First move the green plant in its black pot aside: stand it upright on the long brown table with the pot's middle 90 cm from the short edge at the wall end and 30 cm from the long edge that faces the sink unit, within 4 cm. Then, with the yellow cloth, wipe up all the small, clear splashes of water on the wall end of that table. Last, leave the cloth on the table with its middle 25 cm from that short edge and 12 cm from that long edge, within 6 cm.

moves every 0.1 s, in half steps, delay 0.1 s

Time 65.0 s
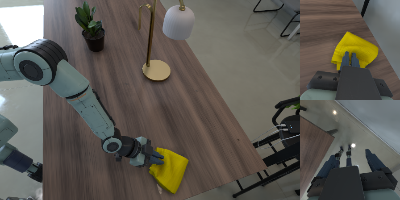C555 R414623209500600500454500411094e346537223 L527678304579561491489499401010e441583333

L541502575
L543502576502492501500
L546502584502490501500
L550502590500488500500
L552502600500486500500
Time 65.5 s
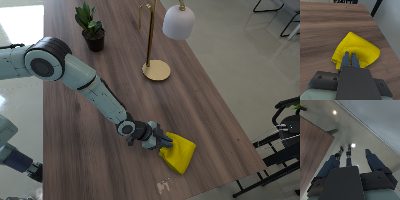C555 R414623209500600500454500411094e346536223 L538678323579561496495500400010e442588339

L551502601500484500500
L552502604500484500500
L552502606500484500500
L553502609500484500500
L551504608500482500500
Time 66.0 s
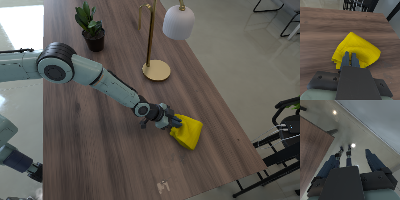C555 R414623209500600500454500411094e346536223 L549678344579561504505499400010e443595343

L543504602500484500500
L531502593500484500500
L516502588500486500500
L505504583500486500500
L494504583500486500500
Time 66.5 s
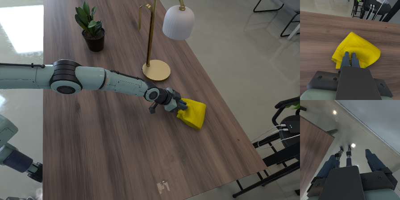C555 R414623209500600500454500411094e346536223 L556678367578561512516499401010e443612345

L487504579500486500500
L481504577500486500500
L482504571500488500500
L482504566501488503500
L484504556501490503500
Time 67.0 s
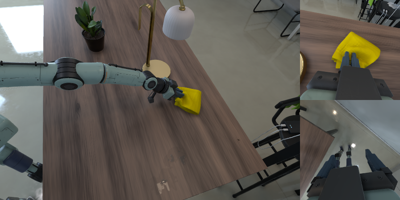C555 R414623209500600500454500411094e346536223 L554678385577561519525499403010e441616352

L488504538
L493504516500496500500
hold
hold
hold
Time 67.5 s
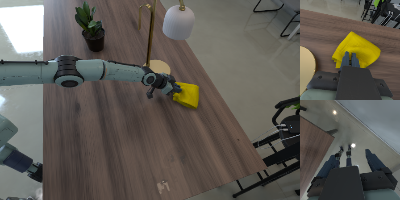C555 R414623209500600500454500411094e346537223 L552678391576561521528499404010e440617356

L503504479500500500500
L508504462500504500500
L509504456
L506504472499502502500
L496504505499498502500
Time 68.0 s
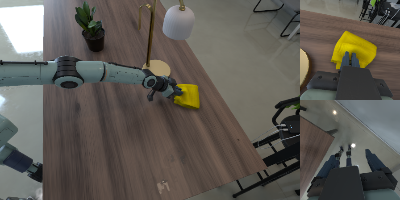C555 R414623209500600500454500411094e346537223 L553678385576561520525500403010e441616353

L487504534499494502500
L473504536500492500500
L460506517
L446506485
L432506461e481396542
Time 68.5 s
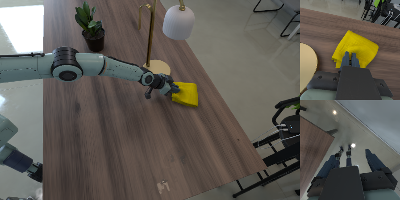C555 R414623209500600500454500411094e346536223 L547678390576561523529500404010e440604358

L423506446498502504500e473408551
L419504447498504504500e468422552
L414504453499506502500
L414504458
L421504465499504502500
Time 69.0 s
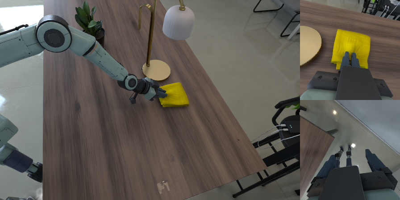C555 R414623209500600500454500411094e346536223 L529678380576561521526500403010e433587370

L437502470499504502500
L461502480
hold
hold
hold
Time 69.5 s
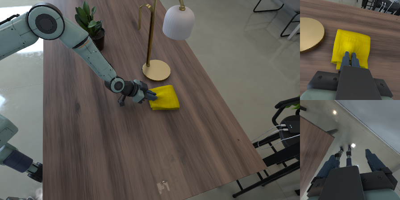C555 R414623209500600500454500411094e346536223 L521678377577561519525500403010e430582373

hold
L466502492499502502500
L434504486499506502500
L401502482500508500500
L386502480500510500500
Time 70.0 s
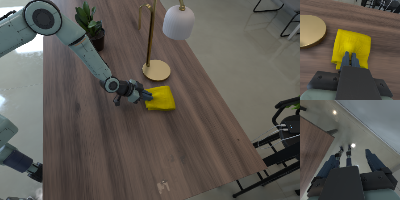C555 R414623209500600500454500411094e346536223 L511678376577561517522500402010e427579376

L379502488498512499500e449470545
L382504500497512501500e446474548
L395504524499512502500
L412502542499510502500
L432502560499508502500
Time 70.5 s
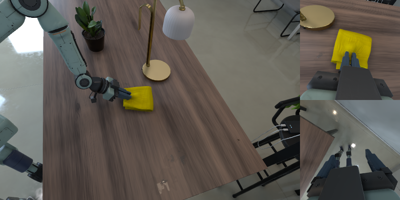C555 R414623209500600500454500411094e346537223 L488678378578561511515500401010e417574385

L447502571500506500500
L456504579500506500500
L459504583500506500500
L460504585499506502500
L460504581499506502500
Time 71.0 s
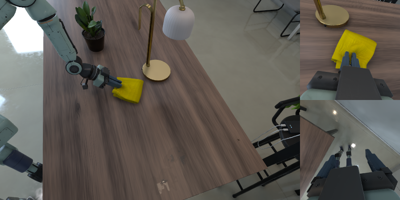C555 R414623209500600500454500411094e346537223 L476678395579561508511499401010e406572394

L455504568499506502500
L452504544500508500500e450502528
L460504496500508500500e472498514
L480502447500508500500e499492497
L501502409499508502500
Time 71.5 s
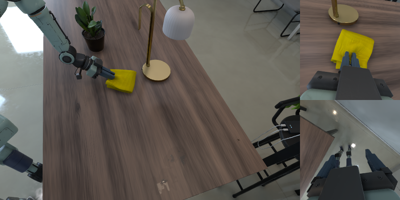C555 R414623209500600500454500411094e346537223 L466678404579561505506500400010e395571400

L516502395499510502500
L522502392499510502500
L519502388500512500500
L515502378500514500500
L511502365500516500500
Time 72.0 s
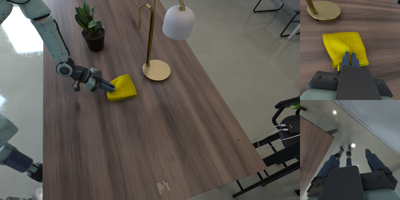C555 R414623209500600500454500411094e346536223 L470678381579561500500500400010e405571394

L509502355499518502500
L510500354499518502500
L517500357499516502500e557520460
L529500360500514500500e560524454
L541500363500512500500
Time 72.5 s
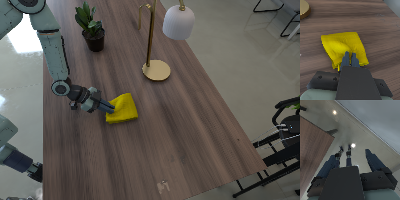C555 R414623209500600500454500411094e346536223 L473678353578562492491500400010e415573387

L550502367
L559500371
L566500374
L569500378
L571500378e547528423
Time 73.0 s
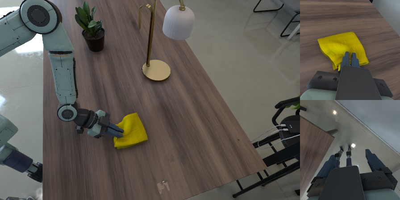C555 R414623209500600500454500411094e346537223 L486678325578561490487500401010e429578372

L570500380
L572500381
L573498384
L575500389
L574500406e523532429
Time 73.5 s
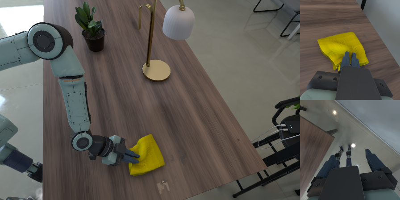C555 R414623209500600500454500411094e346537223 L505678296578562490487500401010e440586348

L575500428e516532444
L580498457e510530457
L586500479e506528466
L586500509
L582500532
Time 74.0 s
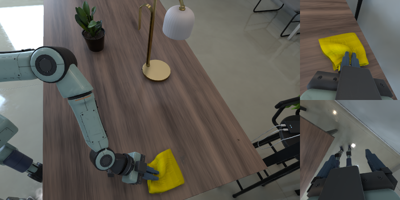C555 R414623209500600500454500411094e346537223 L522678286578562490487500401010e443591339

L579500550
L573502556
L568500563
L562500569
L539502576
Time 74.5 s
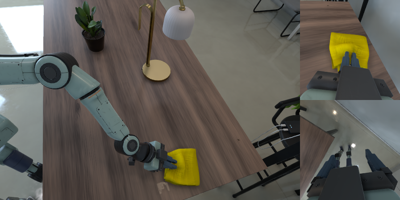C555 R414623209500600500454500411094e346537223 L539677298578562489487500401010e443596338

L507502578500500500500e495500555
L467502560e489486574
L438502527
L437500479
L458500442
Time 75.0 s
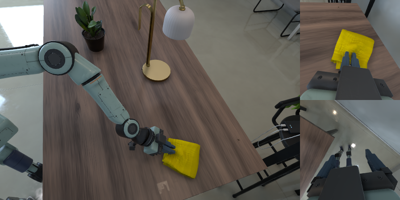C555 R414623209500600500454500411094e346537223 L534678310578561490487500401010e441594351

L503502429
L542504444
L562500488
L557500529
L524500561e498508534
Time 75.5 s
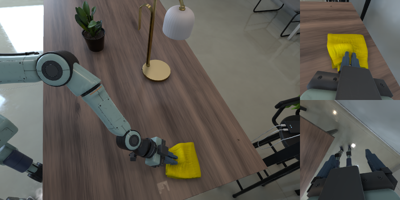C555 R414623209500600500454500411094e346537223 L540678302578562490487500401010e443597341

L484502565
L448502538
L433502499
L450500454
L484500432
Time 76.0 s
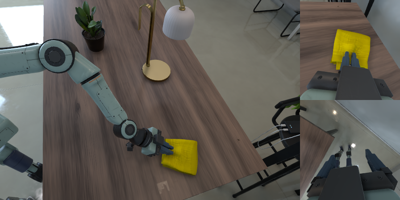C555 R414623209500600500454500411094e346536223 L534678310578561490487500401010e442595351

L529502439
L559502469
L561500516e505528478
L538500552
L496502568
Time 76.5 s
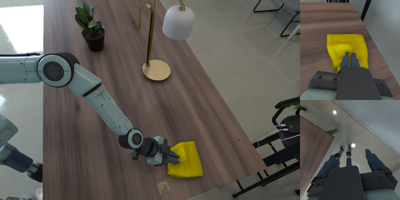C555 R414623209500600500454500411094e346536223 L542678305578562490487500401010e443599342

L459502554
L436500511
L430500469
L442500433
L454500416e505498474
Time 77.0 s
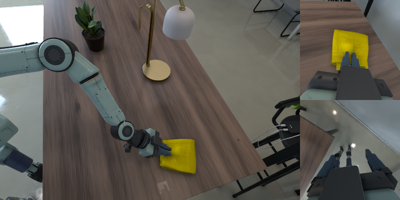C555 R414623209500600500454500411094e346536223 L532678308578561490487500401010e441595351

L462500407
L467502411
L473500418
L475500432
L484500458
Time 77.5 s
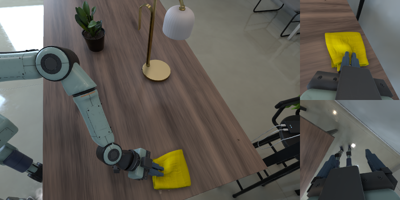C555 R414623209500600500454500411094e346536223 L524677288578561490487500401010e443595342

L493502482
hold
hold
hold
L469500506500512500500
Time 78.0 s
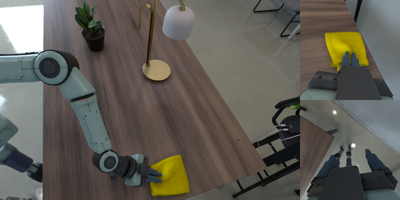C555 R414623209500600500454500411094e346536223 L522678285578561490487500401010e443595339

L435500513500522500500e490480557
L403500523500530500500e484472580
L387502524500534500500e477474586
L378502525500538500500e473472586
L375502526499540502500e468476587
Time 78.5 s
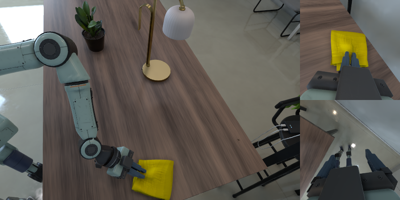C555 R414623209500600500454500411094e346537223 L502678289575561473466500406010e439589355

L374500528499540502500e467480584
L372500527500540500500e464484581
L372502527500540500500e462490577
L371502526500540500500e458492575
L370500528500540500500e454494574
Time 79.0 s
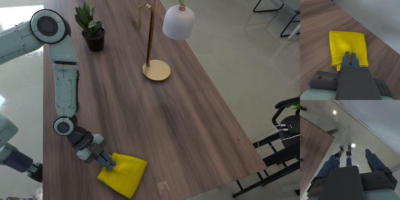C555 R414623209500600500454500411094e346536223 L473678295563561452440500420009e431586373

L370502528500540500500
L372502529500540500500
L374502528499538502500
L391502524499534502500
L415502519500526500500
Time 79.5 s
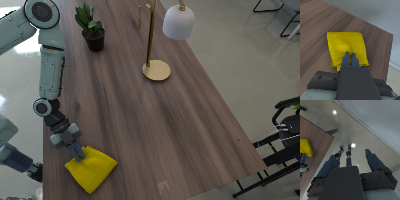C555 R414623209500600500454500411094e346536223 L444678301547561436420500441009e420585388

L449502510500516500500
hold
hold
hold
L500500500500502500540
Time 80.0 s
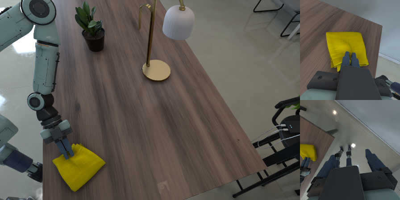C555 R414623209500600500454500411094e346536223 L438678303543561433416500446009e417585390

L500500500500502500540
L500500500502502501530
hold
L504498502
L516474509e479472508
